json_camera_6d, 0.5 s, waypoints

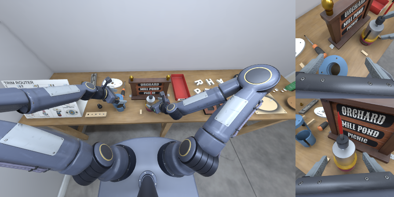R 41 27 702, -44 -17 88, 82 -48 31, 92. L -187 -17 660, 46 8 89, 65 65 -39, 108. Base. Head -3 56. Camera 728, 0 -55 -83
{"right": {"position": [0.041, 0.027, 0.702], "rotation": [-0.365, -0.862, -0.351, 0.823, -0.475, 0.311], "gripper": 0.092}, "left": {"position": [-0.187, -0.017, 0.660], "rotation": [0.610, -0.753, -0.248, 0.646, 0.654, -0.394], "gripper": 0.108}, "base": [0.000, 0.000, 0.000], "head": [-0.056, 0.983]}

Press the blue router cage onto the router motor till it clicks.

{"right": {"position": [0.041, 0.027, 0.702], "rotation": [-0.365, -0.863, -0.351, 0.823, -0.475, 0.312], "gripper": 0.092}, "left": {"position": [-0.221, -0.004, 0.682], "rotation": [0.146, -0.969, -0.201, 0.981, 0.169, -0.098], "gripper": 0.108}, "base": [0.000, 0.000, 0.000], "head": [-0.056, 0.982]}
